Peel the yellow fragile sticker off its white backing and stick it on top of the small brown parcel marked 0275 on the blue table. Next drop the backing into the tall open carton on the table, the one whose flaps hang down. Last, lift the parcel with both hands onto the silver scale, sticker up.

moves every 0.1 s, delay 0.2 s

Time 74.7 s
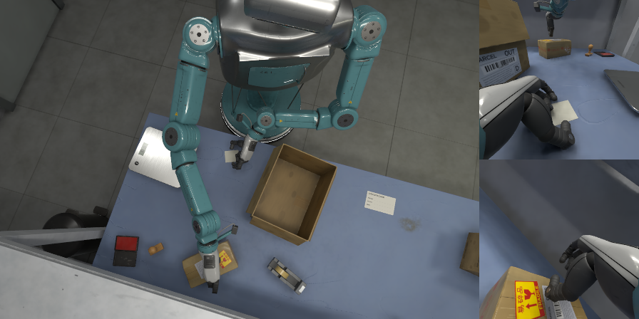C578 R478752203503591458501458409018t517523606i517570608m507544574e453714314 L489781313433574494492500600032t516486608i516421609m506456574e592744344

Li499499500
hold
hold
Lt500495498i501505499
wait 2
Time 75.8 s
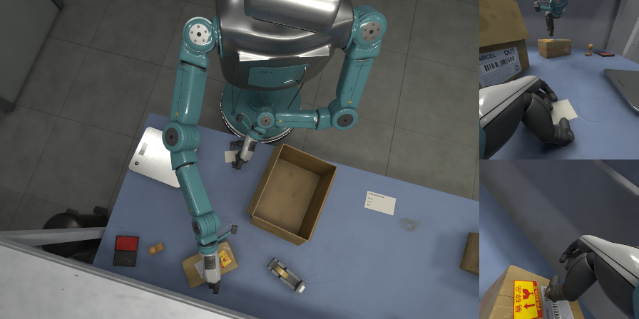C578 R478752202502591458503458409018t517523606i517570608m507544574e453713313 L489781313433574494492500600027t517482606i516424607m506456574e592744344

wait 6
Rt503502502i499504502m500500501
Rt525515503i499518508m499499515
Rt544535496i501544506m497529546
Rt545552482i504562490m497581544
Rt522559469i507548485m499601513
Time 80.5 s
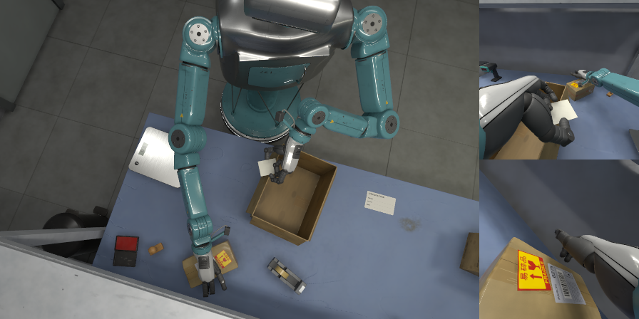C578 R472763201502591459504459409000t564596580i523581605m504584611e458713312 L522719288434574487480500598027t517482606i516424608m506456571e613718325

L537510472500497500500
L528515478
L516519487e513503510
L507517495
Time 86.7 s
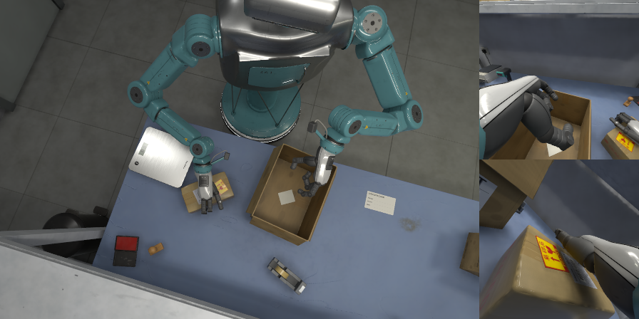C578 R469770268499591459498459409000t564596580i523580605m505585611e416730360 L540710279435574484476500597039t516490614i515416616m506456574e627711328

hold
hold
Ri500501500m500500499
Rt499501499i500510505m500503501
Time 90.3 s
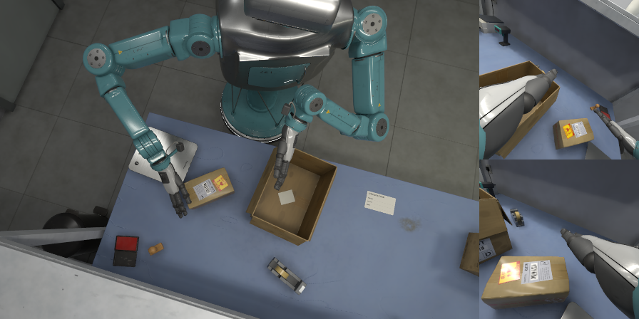C578 R454748280552585502492507401029t555604574i527643597m504653602e397692366 L511707295413545479463468587029t555396574i527357597m505347602e604719323

R484495505512499485500 L470518514506494511500e470526516
R485495505512499484500 L471522513505494511500
R485495505513499484500 L472525512504495510500
R485495505512499485500 L475529510503496508500
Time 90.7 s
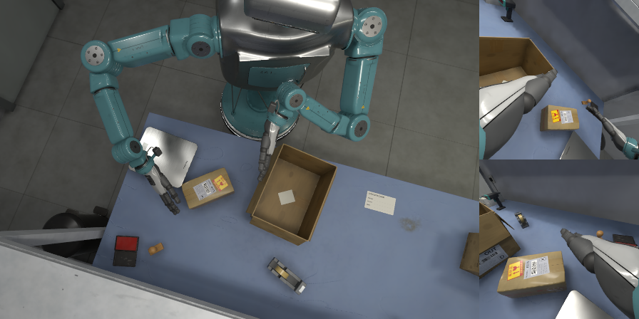C578 R447745282569571516496525403029t555604574i527643597m504653602e397690367 L499713301408532475462455581029t555396574i527357597m505347602e592727327

R485495505512499485500 L477532508503497507500e490518518
R485496505512499485500 L481535505503497505500e495516517
R485496505512499485500 L484536503502498504500e497515516
R485496505512499485500 L486537502501499503500e500513515
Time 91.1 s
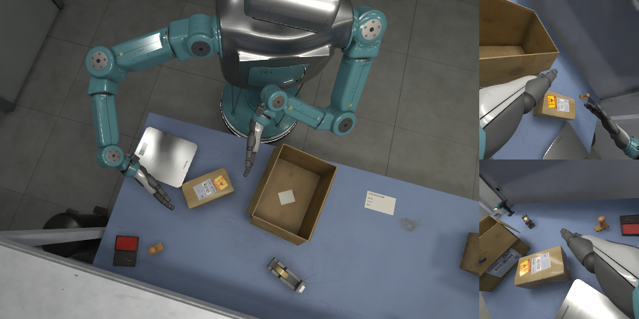C578 R441742285583549527505541409029t555604574i527643597m504653602e398695365 L488725305407522471464446576029t555396574i527357597m505347602e585736335

R488500506512499486500 L489538500e500513516
R498513508510499489500 L492536498e500513518
R507524510507499492500 L494533498e498514520
R512526509 L495526499
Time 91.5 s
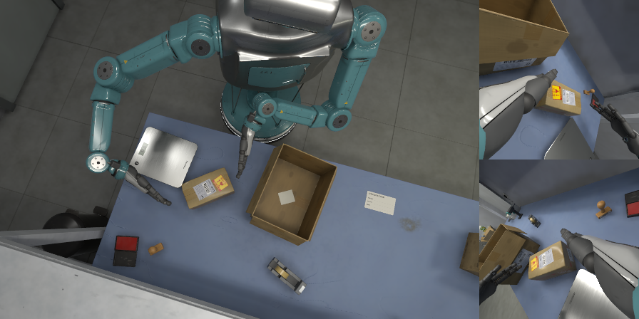C578 R436741287590526534516554417029t555604574i527643597m504653602e400703361 L483741305407520470464444575029t555396574i527357597m505347602e585742342

R511521506501500499500 L497518499
R507512503 L499509499
R503504501500500500500
hold
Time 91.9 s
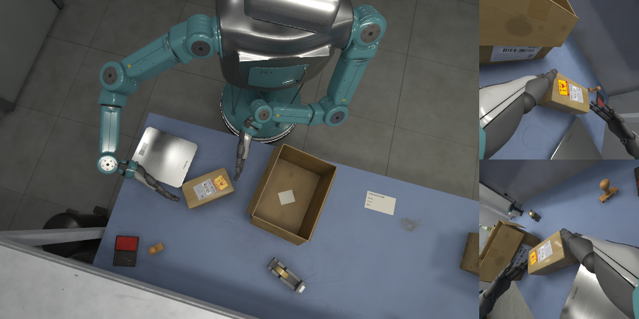C578 R440750291591519536520556420029t555604574i527643597m504653602e402708361 L481750305407520470464444575029t555396574i526357597m505347602e584746348

L500500500
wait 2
R500500500 L499500500
R504502502500499500500 L495501501500498500500
R509503504500498500500 L490502501
R510502504 L489502500500498500500
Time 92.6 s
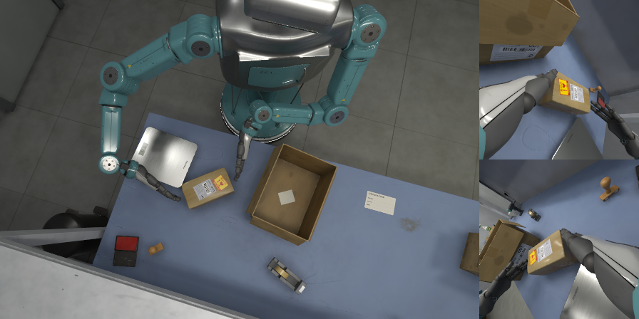C578 R441751291591519536520556420029t555604574i527643597m504653602e402709362 L480751305407520470464444575029t555396574i527357597m505347602e584747348

R509500503 L491501498
R507500503 L493501498
R507500503 L494500498
R507500503e498495501 L493500497m500501501e495496496
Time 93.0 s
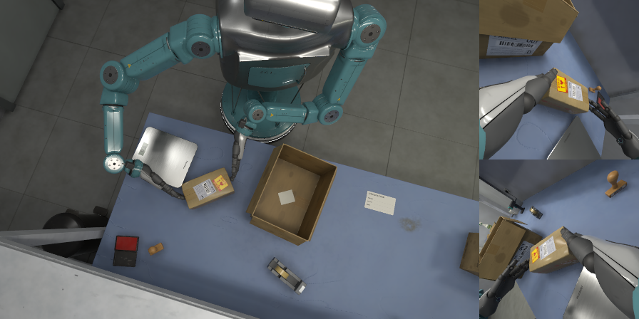C578 R445751292591519537521556420029t555604574i527643597m504653602e402709363 L476751304408520468462444574029t555396574i526357597m505347602e579747350

R507501503m500499500 L493500497500501501500
R506501503 L494499498m500501502
R505501503m501497503
Rm501496505 Li501503504
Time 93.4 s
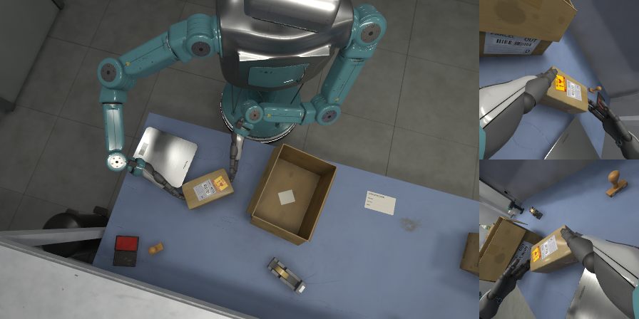C578 R446751293591520536519556419032t555604574i527646594m504656598e401707364 L475752303408520466461444573032t555396574i527355594m505345599e577746349

Rm501495506 Li501504505m500504505
Ri500497504m501495506
Rm501497504 L497500500m499505506
R506501503i500496505 L495500499i500505506
R507501504i500495506m501496505 L494500499
Ri500494507m501495506 Li500506506
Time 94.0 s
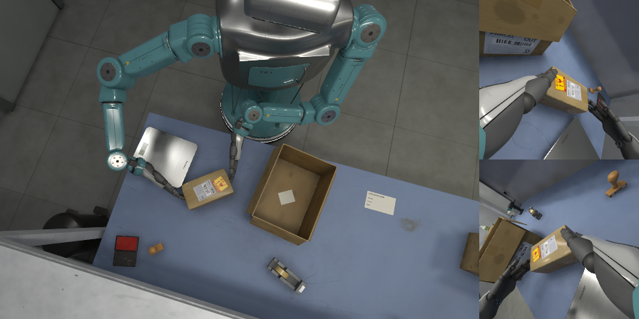C578 R447751293591521535518556419032t555604574i527646594m504656598e401706364 L474752303408521466460444573032t555396574i527354594m505344599e576746349

Ri500494508m501495507 L496500500500503502500m499505506
Ri500493509m501494507 Li500507507
Ri500492509m501493508 Li500506507m499505506
R505500504i500491509m501492509 L495498500m499506507
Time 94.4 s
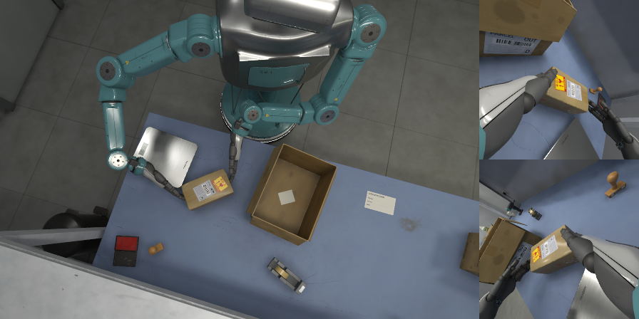C578 R447751293592521534517556419033t555604574i527646594m504657598e401706365 L474752303409521465459444572031t555396574i527355595m504345600e575745349

R506494504i500492509 L495493500
R506486505i500493508m501493508 L495485500i500507508e502492487
R506475505 L495473501m501507507e502486478
R505469505i502493507 L494467502499505503500i503508508e499486480
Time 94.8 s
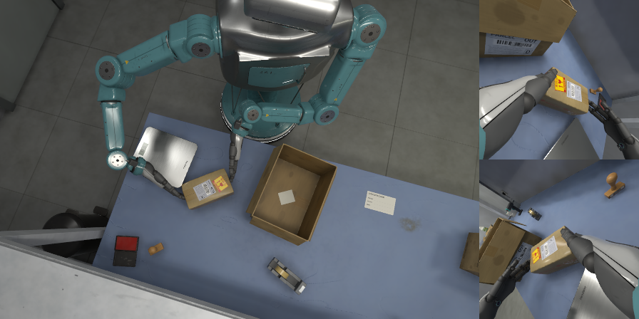C578 R447750293592521534517556419030t555604574i525644596m503654601e400705365 L474751303409522465459444572031t555396574i525355595m503345601e575745349

R503477507500496497500m503493507 L492474503499506503500i504508508e498491488
R501488510500497497500 L491485504498507502500m503506506
R501494511501498497500i503494506m504493507 L490492504498507502500i504507508
R501495511501498497500 L490494505498507503500i504507508m503506506
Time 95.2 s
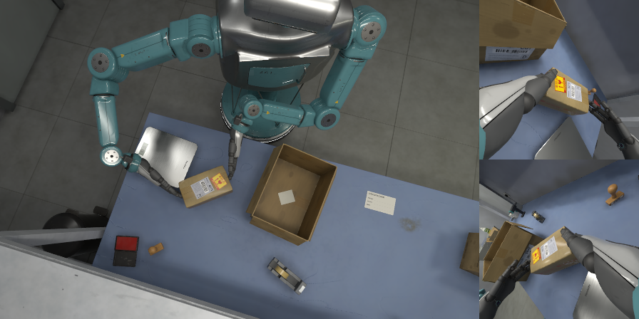C578 R446741294592522533516556419030t555604574i525644597m503654601e398697366 L474741303409522466460443572030t555396574i525356596m503346601e574741343

R501496510i503494506 L490494505498507503500m503506507
R501496511500497497500i503494506m504493507 L490494505499508503500m503507507
R501495511500498496500 L490493505499508502500e501500501
R501495511 L491493505498507502500i503507508m502507507
